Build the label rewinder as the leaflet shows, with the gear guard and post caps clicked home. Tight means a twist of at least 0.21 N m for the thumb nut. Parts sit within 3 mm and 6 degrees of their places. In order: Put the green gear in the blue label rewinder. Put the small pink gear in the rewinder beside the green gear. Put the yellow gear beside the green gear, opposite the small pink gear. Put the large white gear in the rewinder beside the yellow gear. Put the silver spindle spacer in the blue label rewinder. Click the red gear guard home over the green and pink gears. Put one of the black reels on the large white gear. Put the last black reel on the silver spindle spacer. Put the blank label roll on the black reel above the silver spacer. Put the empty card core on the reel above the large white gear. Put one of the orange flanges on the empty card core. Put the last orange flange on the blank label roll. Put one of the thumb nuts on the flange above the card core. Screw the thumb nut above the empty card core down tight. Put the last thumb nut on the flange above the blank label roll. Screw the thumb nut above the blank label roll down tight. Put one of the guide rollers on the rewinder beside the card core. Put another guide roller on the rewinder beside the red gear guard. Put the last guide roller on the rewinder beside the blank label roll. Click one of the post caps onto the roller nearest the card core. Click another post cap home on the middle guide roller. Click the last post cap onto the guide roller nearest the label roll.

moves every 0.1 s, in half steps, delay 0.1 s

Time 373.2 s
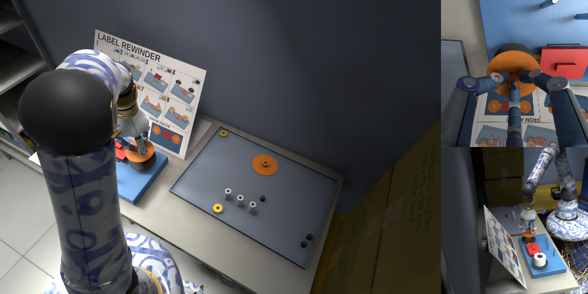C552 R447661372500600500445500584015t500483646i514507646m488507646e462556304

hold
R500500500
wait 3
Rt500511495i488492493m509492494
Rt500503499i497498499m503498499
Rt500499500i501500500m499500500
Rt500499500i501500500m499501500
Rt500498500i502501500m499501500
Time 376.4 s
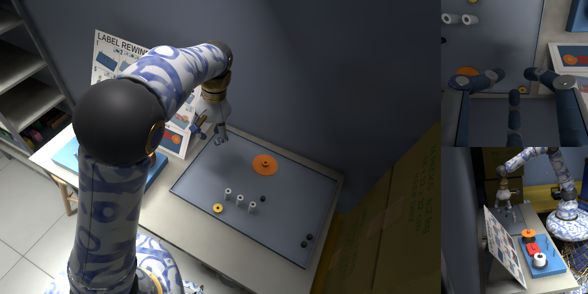C552 R506649375499600500447500585032t500476646i521512647m479512647e478558304

R609518505
R606526503
R602540503500502500500
R596552504
R580568504501502497500
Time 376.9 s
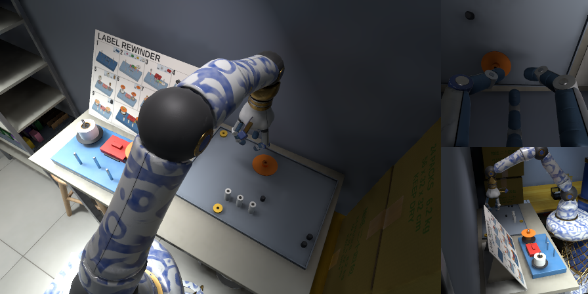C552 R534657376499600499448500585032t500476646i521512647m479512647e493568311

R563580503
R540580502
R523572503e532532512
R510550502
R503530501
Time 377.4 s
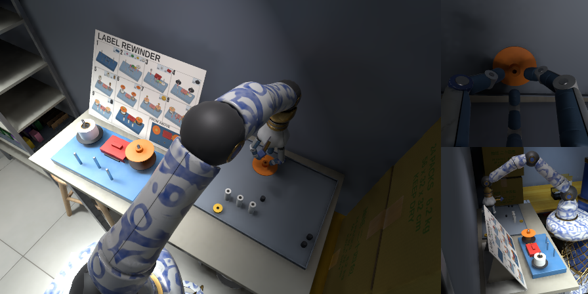C552 R544676376500600500449500586032t500476646i521512647m479512647e503578316

R498514501
hold
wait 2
R500500500
R501504502
R499506503
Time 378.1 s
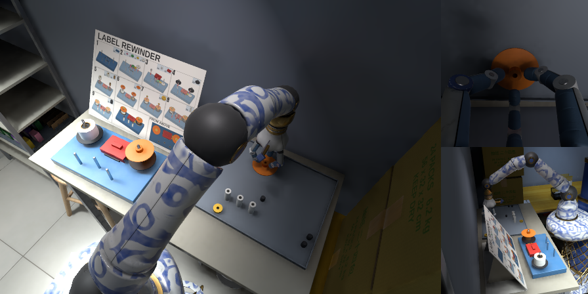C552 R544678376500600500449500586032t500476646i521512647m479512647e503579317

R499510503
R500510500
R500510500
R500510500
R500512500i499500500m501499500
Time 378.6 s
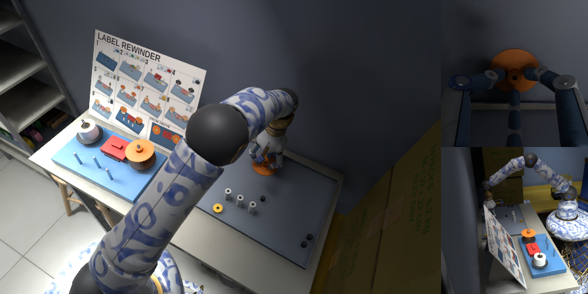C552 R544680377500600500449500586032t500476646i521512647m479512647e503580317

R500512500t500504501i495498500m505497500
R500512500
R500508500t500505500i495497500m505497500
Rt500506500i495497500m505497500
Rt500506500i495497500m505497500
